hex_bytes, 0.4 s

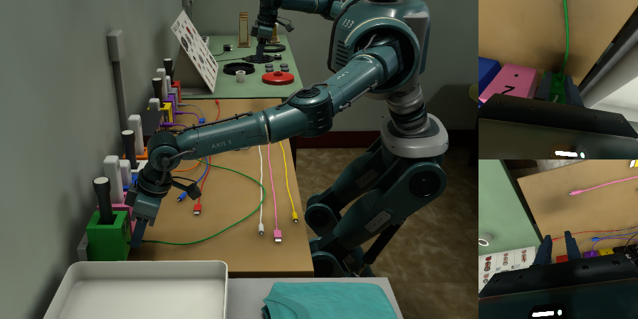R 59 458 1777, -22 98 0, 1 1 -100, 26. L -224 598 879, -35 94 1, 0 1 -100, 26. Base. Camera 638, -1 43 90, 100 2 0

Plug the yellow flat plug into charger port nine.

800800800800800800C488A564D53182C7FE87FC48800800800
